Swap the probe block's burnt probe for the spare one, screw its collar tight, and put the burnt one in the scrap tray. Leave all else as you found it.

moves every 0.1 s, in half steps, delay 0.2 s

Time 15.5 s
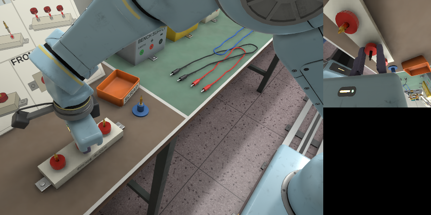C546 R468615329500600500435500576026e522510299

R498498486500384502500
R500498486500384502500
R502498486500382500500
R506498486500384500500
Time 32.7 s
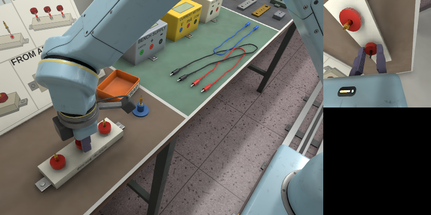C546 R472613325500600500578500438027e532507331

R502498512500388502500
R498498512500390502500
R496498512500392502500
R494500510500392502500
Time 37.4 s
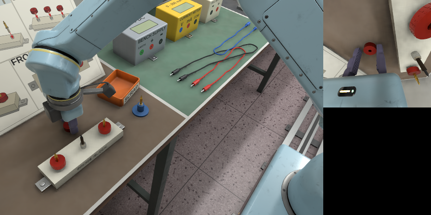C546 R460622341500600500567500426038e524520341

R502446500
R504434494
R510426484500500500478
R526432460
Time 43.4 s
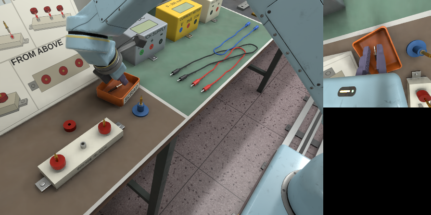C546 R486617381532588536574500433016e527517344

R502476498
R504454496
R508436490
R522440470488500510500
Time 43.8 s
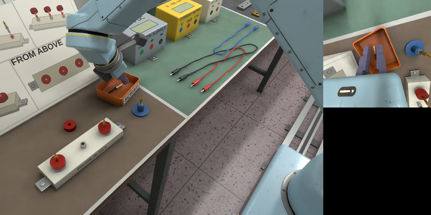C546 R487613381532588536574500433016e530514342

R540460438466500530500
R550480424454500542500
R551496420452502544500
R538510436462502534500
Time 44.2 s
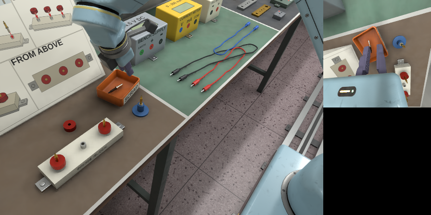C546 R493603372519596521574500433016e547501343

R526516462
R512518480494500504500
R504510490
hold
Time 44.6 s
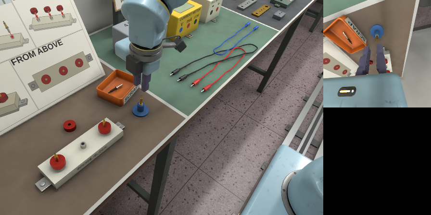C546 R500604361500600501574501433016e556496346

hold
hold
hold
R500514502
R500530502
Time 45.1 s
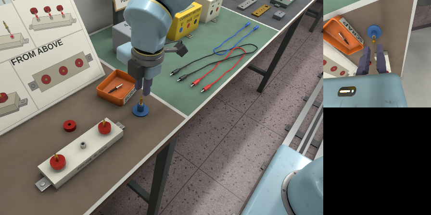C546 R500605360500600500574500433016e556497346

R500542500
R498544500
R496532506
R494518508
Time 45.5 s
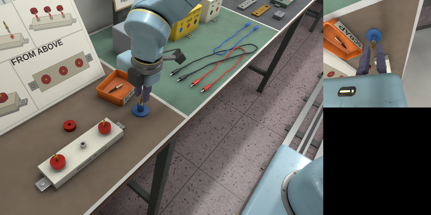C546 R500612360500600500574500433016e554499348

hold
hold
R500500500
hold
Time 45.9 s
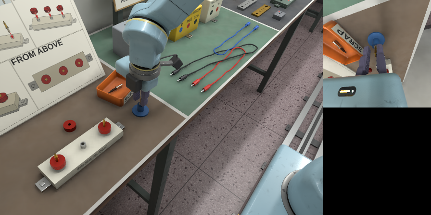C546 R499616361500600500574500433016e551502350

hold
hold
hold
R500500500500500500484
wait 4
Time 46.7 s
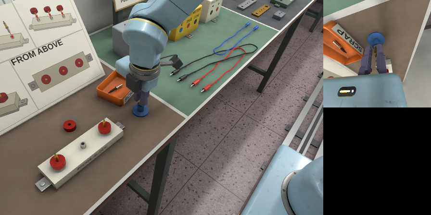C546 R499616361500600500574500433007e551502350

hold
hold
hold
R500486500
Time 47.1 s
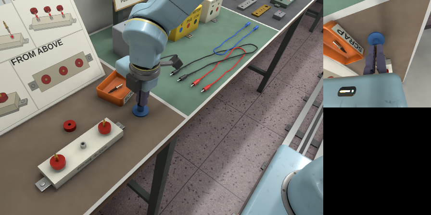C546 R499616361500600500574500433004e551502350

R500468500
R500448498
R496436494
R486430482
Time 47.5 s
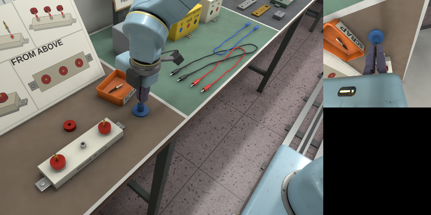C546 R499611361500600500574500433004e552500349

R472436466
R454456446
R438474428498500500500
R431488418
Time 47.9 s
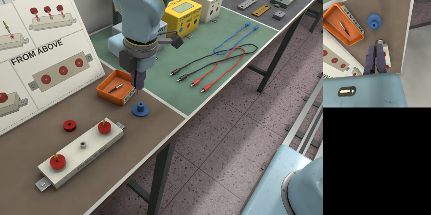C546 R495597356500600500574500433004e557495343

R429498414
R431508416
R436518424
R452534442
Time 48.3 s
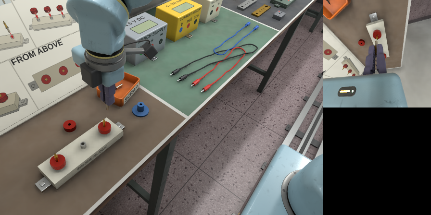C546 R480595338500600500574500433004e548496336

R468548462
R484544482
R494532494
R498516498
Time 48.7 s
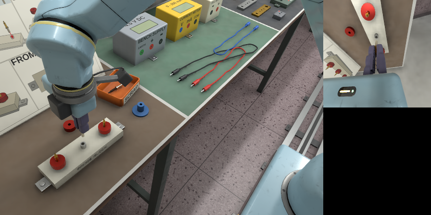C546 R471603327500600500574500433004e537503332

hold
hold
R500500500
hold
hold
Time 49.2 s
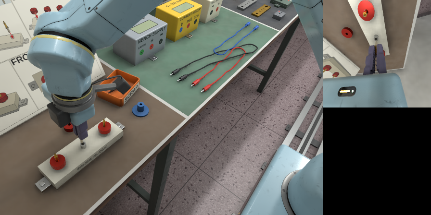C546 R470606326500600500574500433004e534505332

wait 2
R500502502
R500506502
R500510502
R500510500
R500510500
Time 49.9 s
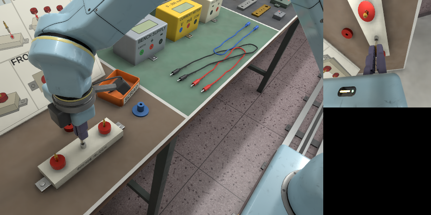C546 R470607327500600500574500433004e534505333

R500510500
R500512500
R500512500
R500512500
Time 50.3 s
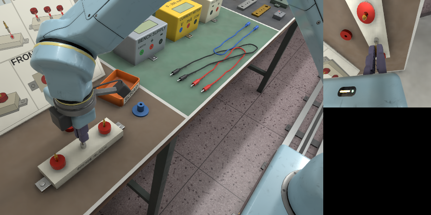C546 R470609327500600500574500433004e533506333

R500512500
R500512500
R500512500
R500512500
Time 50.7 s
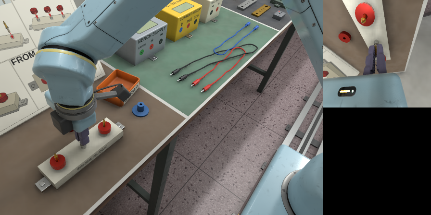C546 R470612327500600500574500433004e532507333

R500512500
R500500500
hold
hold
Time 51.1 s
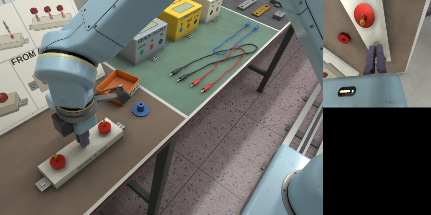C546 R470613327499600500574500433004e531508333

hold
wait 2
R500500500500500500511
hold
hold
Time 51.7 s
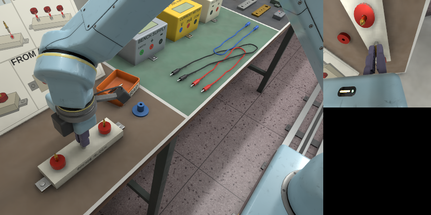C546 R470613327500600500574500433004e531508333

hold
hold
R502500498
R502498496
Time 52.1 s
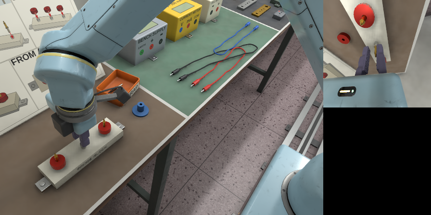C546 R470613327500600500574500433017e531508333

R502486496
R500470500
R500450502
R494440510500502500523
